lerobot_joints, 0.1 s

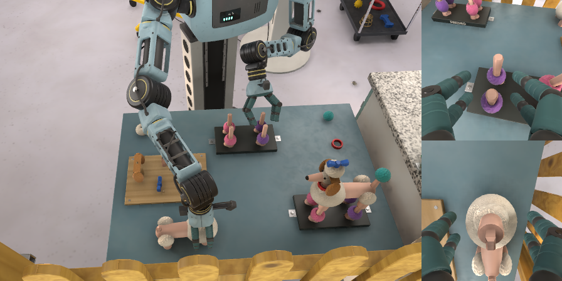R joints 57 33 -44 50 53 -91 25, 591 -360 69, 0 0 -100, 94 -34 0, 99, tips 19 -58 131, 19 58 131, -19 58 131, -19 -58 131. L joints 5 15 -67 127 -28 -87 142, 359 -25 94, 71 -15 -68, -21 -98 0, 57, tips 19 37 131, 19 -37 131, -19 -37 131, -19 37 131. Torso joints 686. Base. Camera 916 -486 981, -51 25 -82, 43 90 0
{"right_j1.pos": 57.4, "right_j2.pos": 32.8, "right_j3.pos": -44.0, "right_j4.pos": 50.2, "right_j5.pos": 52.7, "right_j6.pos": -90.9, "right_j7.pos": 25.4, "right_grip.pos": 89, "right_thumb_x.pos": 18.6, "right_thumb_y.pos": -57.6, "right_thumb_z.pos": 131.0, "right_index_x.pos": 18.6, "right_index_y.pos": 57.6, "right_index_z.pos": 131.0, "right_middle_x.pos": -18.6, "right_middle_y.pos": 57.8, "right_middle_z.pos": 130.9, "right_ring_x.pos": -18.6, "right_ring_y.pos": -57.7, "right_ring_z.pos": 131.1, "left_j1.pos": 5.3, "left_j2.pos": 15.0, "left_j3.pos": -66.8, "left_j4.pos": 126.7, "left_j5.pos": -27.5, "left_j6.pos": -87.2, "left_j7.pos": 142.0, "left_grip.pos": 51, "left_thumb_x.pos": 18.6, "left_thumb_y.pos": 36.6, "left_thumb_z.pos": 130.9, "left_index_x.pos": 18.6, "left_index_y.pos": -36.9, "left_index_z.pos": 130.7, "left_middle_x.pos": -18.6, "left_middle_y.pos": -36.7, "left_middle_z.pos": 131.0, "left_ring_x.pos": -18.6, "left_ring_y.pos": 36.8, "left_ring_z.pos": 130.9, "t1.pos": 686.0, "forward.pos": 0.0, "left.pos": 0.0, "turn_left.pos": 0.0}

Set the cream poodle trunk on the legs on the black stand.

{"right_j1.pos": 56.2, "right_j2.pos": 31.8, "right_j3.pos": -44.3, "right_j4.pos": 47.7, "right_j5.pos": 52.2, "right_j6.pos": -88.0, "right_j7.pos": 24.5, "right_grip.pos": 72, "right_thumb_x.pos": 18.6, "right_thumb_y.pos": -45.6, "right_thumb_z.pos": 131.0, "right_index_x.pos": 18.6, "right_index_y.pos": 45.6, "right_index_z.pos": 131.0, "right_middle_x.pos": -18.6, "right_middle_y.pos": 44.8, "right_middle_z.pos": 130.9, "right_ring_x.pos": -18.6, "right_ring_y.pos": -45.7, "right_ring_z.pos": 131.1, "left_j1.pos": 8.7, "left_j2.pos": 11.3, "left_j3.pos": -65.1, "left_j4.pos": 133.2, "left_j5.pos": -25.2, "left_j6.pos": -96.8, "left_j7.pos": 136.1, "left_grip.pos": 51, "left_thumb_x.pos": 18.6, "left_thumb_y.pos": 36.6, "left_thumb_z.pos": 130.9, "left_index_x.pos": 18.6, "left_index_y.pos": -37.3, "left_index_z.pos": 130.8, "left_middle_x.pos": -18.6, "left_middle_y.pos": -37.1, "left_middle_z.pos": 131.1, "left_ring_x.pos": -18.6, "left_ring_y.pos": 37.2, "left_ring_z.pos": 130.9, "t1.pos": 686.0, "forward.pos": -0.1, "left.pos": 0.3, "turn_left.pos": 0.0}
